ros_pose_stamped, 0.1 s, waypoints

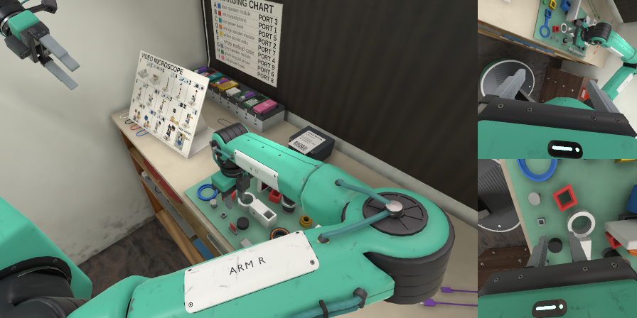R 502 -215 77, -1 -1 -100, 97 -26 -1, 36. L 405 146 406, 13 -64 -76, -17 -77 62, 110. Camera 132 -470 651, 62 40 -68, 52 -85 -3
right_pose: {position: {x: 0.5020, y: -0.2152, z: 0.0770}, orientation: {x: -0.794, y: -0.608, z: 0.007, w: 0.001}}
right_gripper: {position: 0.0365}
left_pose: {position: {x: 0.4052, y: 0.1457, z: 0.4063}, orientation: {x: 0.935, y: -0.060, z: 0.090, w: 0.337}}
left_gripper: {position: 0.1100}

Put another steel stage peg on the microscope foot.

right_pose: {position: {x: 0.4935, y: -0.1651, z: 0.0712}, orientation: {x: -0.805, y: -0.594, z: -0.001, w: -0.001}}
left_pose: {position: {x: 0.4051, y: 0.1457, z: 0.4061}, orientation: {x: 0.935, y: -0.059, z: 0.090, w: 0.337}}
